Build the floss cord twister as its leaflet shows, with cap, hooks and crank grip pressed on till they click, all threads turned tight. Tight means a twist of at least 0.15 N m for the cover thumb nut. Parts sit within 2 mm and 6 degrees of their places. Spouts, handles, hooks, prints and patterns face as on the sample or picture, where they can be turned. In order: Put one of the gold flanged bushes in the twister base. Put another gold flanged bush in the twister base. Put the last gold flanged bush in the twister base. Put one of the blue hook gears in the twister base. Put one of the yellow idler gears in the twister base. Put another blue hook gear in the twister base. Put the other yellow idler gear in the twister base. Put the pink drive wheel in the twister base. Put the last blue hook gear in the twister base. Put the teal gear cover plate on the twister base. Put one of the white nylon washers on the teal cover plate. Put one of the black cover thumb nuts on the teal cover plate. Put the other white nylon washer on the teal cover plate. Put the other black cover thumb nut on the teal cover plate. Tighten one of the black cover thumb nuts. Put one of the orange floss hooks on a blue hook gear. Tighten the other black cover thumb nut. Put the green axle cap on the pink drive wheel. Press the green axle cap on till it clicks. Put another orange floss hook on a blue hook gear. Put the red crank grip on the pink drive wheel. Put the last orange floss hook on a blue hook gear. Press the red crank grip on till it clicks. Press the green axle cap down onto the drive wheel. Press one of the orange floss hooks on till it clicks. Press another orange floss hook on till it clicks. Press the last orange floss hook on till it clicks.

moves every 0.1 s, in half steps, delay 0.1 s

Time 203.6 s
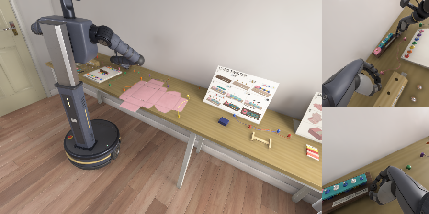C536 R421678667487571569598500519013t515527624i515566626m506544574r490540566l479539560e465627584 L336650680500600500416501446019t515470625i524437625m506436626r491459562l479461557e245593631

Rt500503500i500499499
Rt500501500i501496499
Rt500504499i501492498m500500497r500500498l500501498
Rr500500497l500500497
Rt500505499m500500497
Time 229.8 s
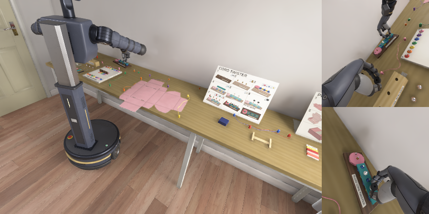C536 R416669684499600500531500595020t515529625i524563626m506563626r490542560l478540555e462613602 L336650680500600500416501446019t515470625i524437625m506436626r491459562l479461557e245593631

R497500503499620497500e403532560
R499498504499620497500i500498500m500496499
R500496504501616498500i500499500
R499498502501576498500t501503499m500497499
R498498499499530497500i500501500
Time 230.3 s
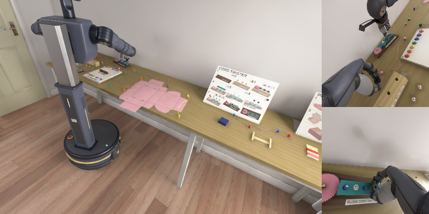C536 R416669685499600500598501521019t514528625i524561626m507562626r490542560l478540555e438619614 L336651680500600500416501446019t515470625i524437625m506436626r491459562l479461557e245593631

Rt502503499
Rm499496498
R500498500500500500500
Rt500504500
Rm500496498
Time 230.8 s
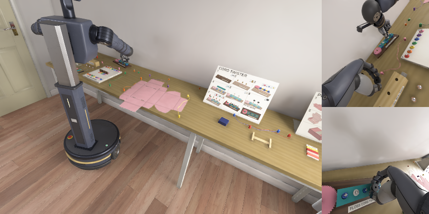C536 R416670684500600500599500515019t516529624i524562626m506562626r490542560l478540555e437619615 L336651680500600500416501446019t515470625i524437625m506436626r491459562l479461557e245593631

Rt500500499i500504500m500500498
R500496496t500495500i500509500m500506498r500500502l500500502
R498494493t500494499i500508499m500508498
R498492495t499494499i500504499m500507498
R499492497500496500500t499498500m500504501r500500502l500500502
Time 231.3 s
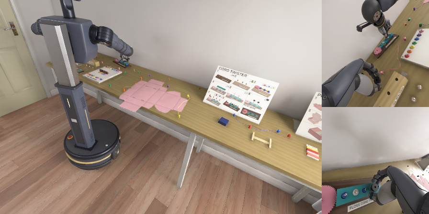C536 R416669684500600500599500515030t516524624i524570626m506568624r490542562l478540556e438619614 L336651680500600500416501446019t515470625i524437625m506436626r491459562l479461557e245593631

R499494497500456500500m500501501e544490486
R497498497500410500500t500501501r499500502
R500500494500386500500m500499501
R503500493499382502500r500499501l501499501e600472443
R504500495499380502500r500499501e596460444
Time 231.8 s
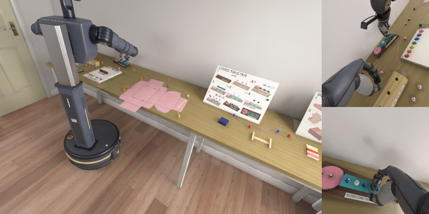C536 R416668683500600500570500571032t515523625i524570625m506570625r490542564l478540558e457615605 L336651680500600500416501446019t515470625i524437625m506436626r491459562l479461557e245593631

R503500499499380502500
R503500499500392500500r500499501
R503498499502404501500e545452476
R504500500501412503500
R504498501501420503500
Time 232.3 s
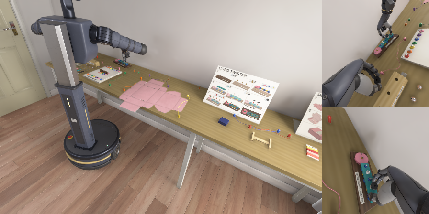C536 R416668682501600499479501598032t515524625i524570625m506570626r490540566l479539559e472604597 L336650680500600500416501446019t515470625i524437625m506436626r491459562l479461557e245593631

R503498503499428502500
R503500503499432502500
R502500505500430500500
R499500504502428501500
R497500503501426503500
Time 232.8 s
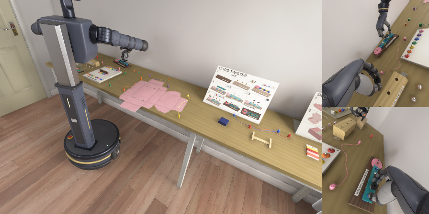C536 R417668683501600500424501565032t515524625i524570625m506570626r490540566l479539559e469602601 L336650680500600500416501446019t515470625i524437625m506436626r491459562l479461557e245593631

R496500500499440502500
R497500501500470500500
hold
hold
R500498500500500500500
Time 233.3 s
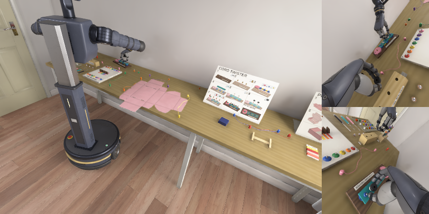C536 R416668683500600500407500536031t515524625i524570625m506569625r490540566l479539559e465604605 L336651680500600500416501446019t515470625i524437625m506436626r491459562l479461557e245593631

hold
hold
R499500502t500506500i500495500m500495500
R499500502
R499500502t500506500m500494500
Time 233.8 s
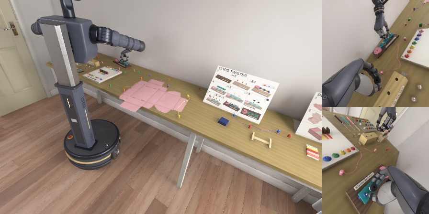C536 R416668684500600500407500536027t515526625i524568625m506567626r490540566l479539559e464604605 L336651680500600500416501446019t515470625i524437625m506436626r491459562l479461557e245593631

R499500502500504500500t500504500i500495500m500496500
R502504501500530500500t500504499i499499500m500499499
R503506497500558500500t500510497i499497499m500497498r500501498l500500498
R502508494500572500500t501516495i499495498m500494497r500500497
R500504496502572501500i499493497l501500497e528494472
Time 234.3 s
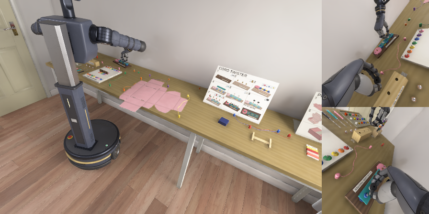C536 R417668684500600500420501560018t515531624i524564625m506563625r490540565l479539558e470603600 L336651680500600500416501446019t515470625i524437625m506436626r491459562l479461557e245593631

R500504496500570500500t502514495i499491497m500492497r500500497
R497504497498568499500t503514496r500500497l501501498
R497504497498572499500m499491497l501500498
R497504497500578500500r500500497l500500498
R496504499500584500500
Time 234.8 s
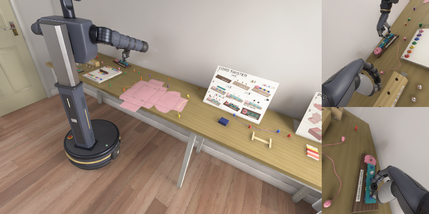C536 R416669683500600500473500596016t514532624i524563624m506563625r490540561l479540555e471605598 L336651680500600500416501446019t515470625i524437625m506436626r491459562l479461557e245593631

R496502499500594500500m500492497r500501497l500500498
R496502500498606499500
R496504500498614499500
R495502502498618499500r500501498l500501499e409534556
R497502503498618499500
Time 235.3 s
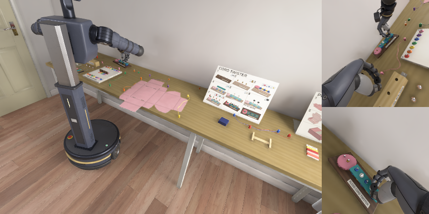C536 R416669683499600500560500580016t514531624i524563624m506562624r490541558l479540553e455616606 L337650680500600500416501446019t515470625i524437625m506436626r491459562l479461557e245593631

R499502504498616499500
R500502500498584499500t504515495i499493498r499501499l500501499
R501502498499538497500
R501502498498510499500
hold
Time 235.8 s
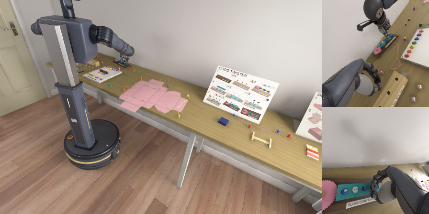C536 R416669684500600501597500523016t515531624i524563624m506562624r490542556l478541551e440619613 L336651680500600500416501446019t515470625i524437625m506436626r491459562l479461557e245593631

Rt502514496m500494498r500501500
Rt501506498i499497499m500498499
R499500502498500499500t499500500i500501500m500501500r500499500
R499496502t500498500i500502500m500502500r500499500
R500492500t500497500i500503500m500503500
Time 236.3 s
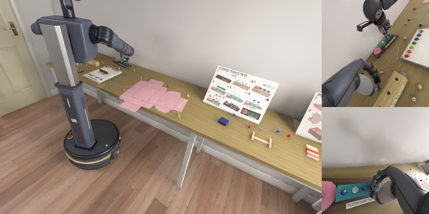C536 R416669684500600500597500522019t515530624i524564625m506563625r490542556l478541551e439619614 L336650680500600500416501446019t515470625i524437625m506436626r491459562l479461557e245593631

R498492499500466500500t500496500i500504500m500504500e536490490
R497496497500420500500t500497500e575484470
R500500494500392500500i500501500m500502500
R502500494499386502500i500499500
R502502494499384502500t500499500i500499500m500501500r500500502l500499501e589468444
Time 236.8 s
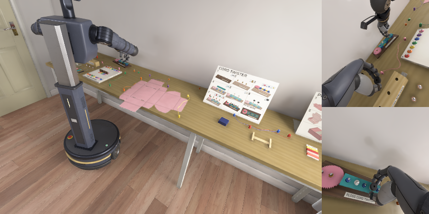C536 R415668684500600500569500572027t515526624i524568625m506567625r490542556l478541551e457615606 L336650680500600500416501446019t515470625i524437625m506436626r491459562l479461557e245593631

R503500497500384500500t500498500i500501500m500502500r500500503l500500503
R503500499502392501500m500501500r500500503l500500503
R503500499501404503500t500499500l500500502e544454478
R504500500499412502500r500499502
R504498501499422502500
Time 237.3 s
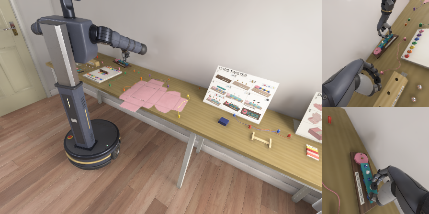C536 R416668683501600499479501598030t515525624i524569625m506569625r490542559l478541554e471604598 L336651680500600500416501446019t515470625i524437625m506436626r491459562l479461557e245593631

R503498503499430502500i500499500l501499501
R503498503501432503500
R501498503501430503500
R499500502502428501500
R497502503500426500500
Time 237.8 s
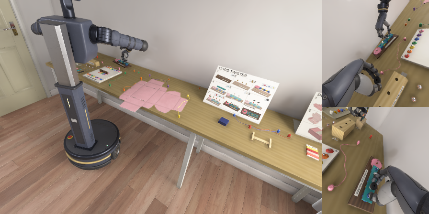C536 R417668684500600500424500565029t515524624i524568625m506569625r490541561l478540555e469602601 L336650680500600500416501446019t515470625i524437625m506436626r491459562l479461557e245593631

R495502502500440500500
R496500500502468501500i500501500m500501500r500500502l500500502
R500500500500490500500
R501498498r500500502
Rr500500502l500500502
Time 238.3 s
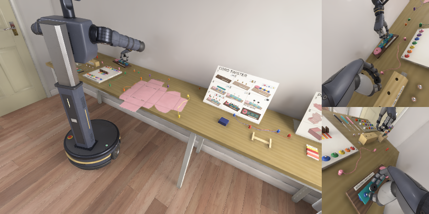C536 R416668684500600500406500535030t515524624i524569625m506569625r490541563l478540557e464604606 L336650680500600500416501446019t515470625i524437625m506436626r491459562l479461557e245593631

Rt500504500i499497500m501496500r500500503l501499503
R500500504
Rt500504500
Rt500504500i500497500m500496500
R501502498500514500500m500496500
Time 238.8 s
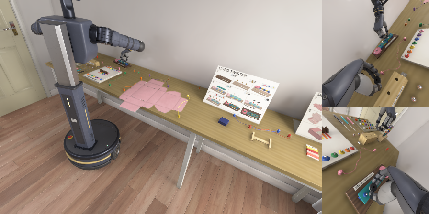C536 R416668685500600500407500536023t515528624i523566625m507566625r490541566l479539560e464604606 L336651680500600500416501446019t515470625i524437625m506436626r491459562l479461557e245593631

R501504498500542500500t500503500i500497500
R503508497500566500500t500498500i500497500m500501500
R502508494500572500500t501505499i500499500m499498499
R502504494500572500500t502512497i499496499m499494498r500500497l500500498e524494475
R500504496500570500500t504516495i499493498m499491497l501500497
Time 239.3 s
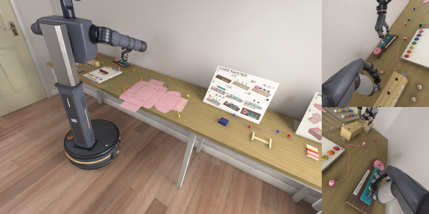C536 R416669684500600500432500574019t514530624i524565625m506564625r490541566l479539560e471602599 L336650680500600500416501446019t515470625i524437625m506436626r491459562l479461557e245593631

R499502497500570500500t502514496
R497502497500574500500t502514496i499492498m500491497r500500497l501501497
R496502499500580500500
R496500499500586500500r500500497l500500498
R496502500498598499500r500500497l500500498
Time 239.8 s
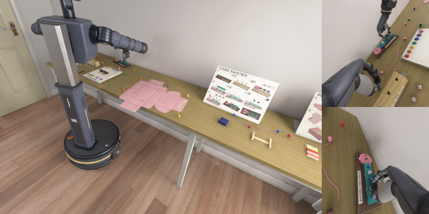C536 R416669684500600500494500600016t515532624i524564625m506563625r490541561l479540555e468608599 L336651680500600500416500446019t515470625i524437625m506436626r491459562l479461557e245593631

R496502500498610499500e435538544
R495502502498616499500r500501497l500501498
R497502503499618497500
R499500504499618497500e396524555
R500500504498606499500r500501499l500501499
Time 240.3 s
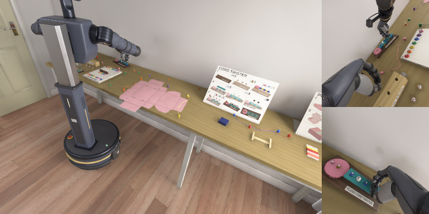C536 R416669684500600501581500558016t514532624i524563625m506563625r490541557l479540552e447617611 L336650680500600500416501446019t515470625i524437625m506436626r491459562l479461557e245593631

R499500502498566499500
hold
Rt503513496i499494498r499501499l500501499
hold
Rt502513496m500493497
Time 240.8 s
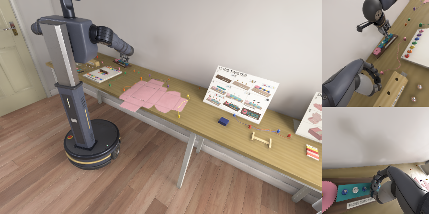C536 R416669685500600500597500523017t515532624i524563625m506562625r490542556l478542551e439618614 L337651680500600500416500446019t515470625i524437625m506436626r491459562l479461557e245593631

Rt501510497i499495499m500494498
R500500500t500505499i499498499m500497499
Rt500499500i500499500m500499500
R500496500t500498500i500501500m500501500
R500492500t500497500i500503500m500503500
R500492500500472500500t500497500i500504500m500504500
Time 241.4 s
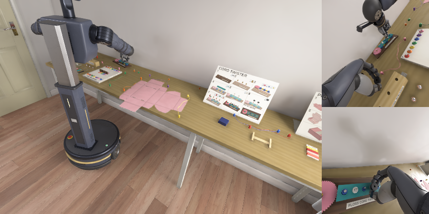C536 R416669685500600500597500523020t515529624i524565625m506564626r490543556l478542551e439618614 L336651680500600500416501446019t515470625i524437625m506436626r491459562l479461557e245593631

R499494497500426500500t500495500i500505500m500506500r500499502l500499501e571488471
R498498495500394500500i500503500r500499504l501497503
R502500494499384502500r501497505l501497504e599474447
R504500495499384502500r500499506l501499505
R503500497500384500500r500500504l500500504e582462447
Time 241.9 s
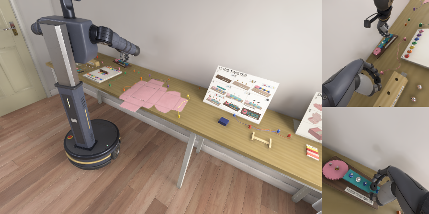C536 R416668684500600499554501584031t515524624i524569625m506570626r490540560l478539554e461613604 L337650680500600500416501446019t515470625i524437625m506436626r491459562l479461557e245593631

R503498499502392501500m500499500r500500504l501500503
R503498499501404503500r500500502l500500502e548452475
R504498501499414502500r500500502l500500502
R506498502499422502500l500500502
R503500503501428503500r500500501
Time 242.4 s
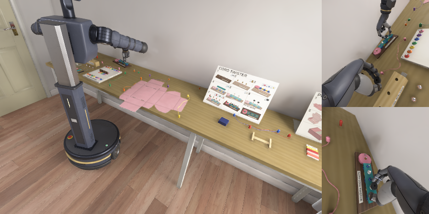C536 R416668684501600499467501595031t515524624i524569625m506570626r490541565l478539559e471602599 L336650680500600500416501446019t515470625i524437625m506436626r491459562l479461557e245593631

R503500503501432503500
R501498503502432501500
R499498502502428501500
R497502503500426500500t499500500
R497502503499436502500
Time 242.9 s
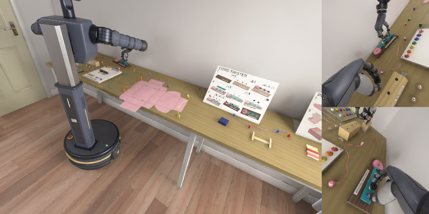C536 R417668684500600500417500556031t516524624i524569625m506569626r490540566l478539560e467603603 L336650680500600500416501446019t515470625i524437625m506436626r491459562l479461557e245593631

R497500501499462502500
hold
Rm500501500
R500500500
hold
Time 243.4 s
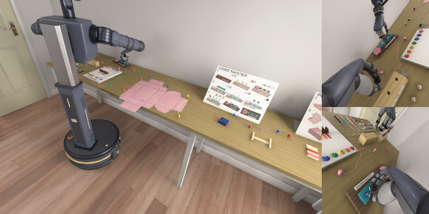C536 R416668685499600499407500536031t515524624i524569625m506569625r490540566l478539560e463604606 L336650680500600500416501446019t515470625i524437625m506436626r491459562l479461557e245593631

Rt500505500i500496500m500495500
R499500502
R499500502501500498500t500505500i500496500m500495500
R499500502t500504500i500496500m500496500
R500500500500508500500t500501500i500499500m500499500
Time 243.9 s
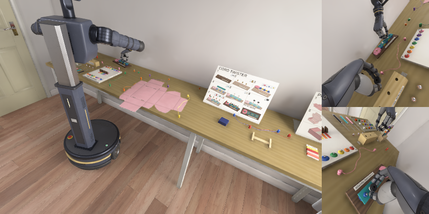C536 R416668685500600500407500536021t515529624i524565625m506564625r490540566l478539560e463604606 L336651680500600500416501446019t515470625i524437625m506436626r491459562l479461557e245593631

R501504498500536500500t501507498i499497499m500497498r500500499l501500499
R501506496500562500500t501513496i499495498m500495497r500500497l501500497
R502506494502572501500t502516495i499493498m500493497
R501506496502572501500r500500497e524496475
R500506496500570500500i499492498m500492497r500500497l501500497
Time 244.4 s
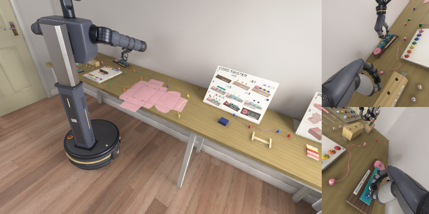C536 R416669685500600500431500572017t515532623i524564625m506563625r490540563l479539557e470602600 L336650680500600500416501446019t515470625i524437625m506436626r491459562l479461557e245593631

R497504497498570499500
R497506497498572499500r500500497
R497504497500578500500r500500497l500500498
R497504497500584500500
R494504498498596499500
